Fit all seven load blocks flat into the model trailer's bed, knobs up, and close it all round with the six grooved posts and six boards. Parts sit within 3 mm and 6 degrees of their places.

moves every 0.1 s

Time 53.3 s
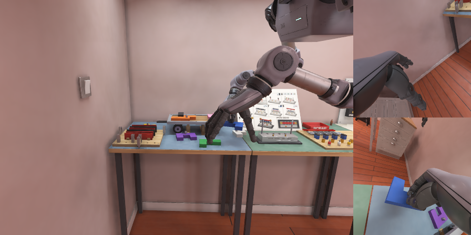C515 R579569524501600498438499422005t515536624i521556626m505556625r488543555l472541550e668495552 L540545381501600491600498491096t515512623i526395624m505394625r484394622l460398603e641519386

R488496510500526501500
R488496510500525501500
R488496510500524501500
R488496510500524500500
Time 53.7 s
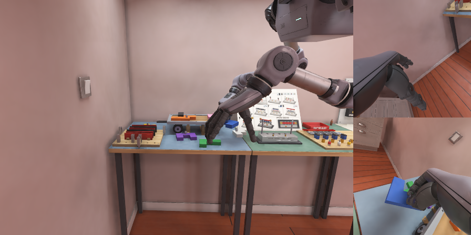C515 R574568528499600497414498450004t515536624i521556626m505556625r488543555l472541550e671496548 L540545381501600491600498491096t515512623i526395624m505394625r484394622l460398603e641519386

R490496508500522500500
R491497507500518501500
R494498506501514501500
R496499504501509500500
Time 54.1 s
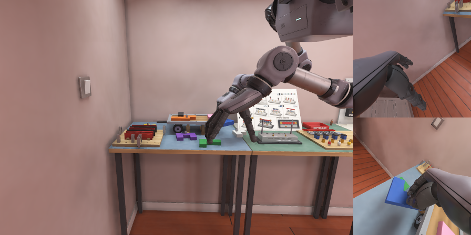C515 R570566531498600497403497475004t515536624i521556626m505556625r488543555l472541550e672499540 L540545381501600491600498491096t515512623i526395624m505394625r484394622l460398603e641519386

R498499502500505500500
hold
R500500500501500500500
hold
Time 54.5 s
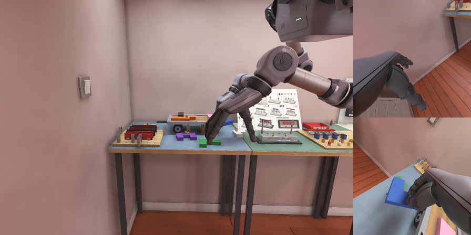C515 R569566532498600497402498479004t515536624i521556626m505556625r488543555l472541550e672500539 L540545381501600491600498491096t515512623i526395624m505394625r484394622l460398603e641519386

hold
B501500499
B505502491
B512507477
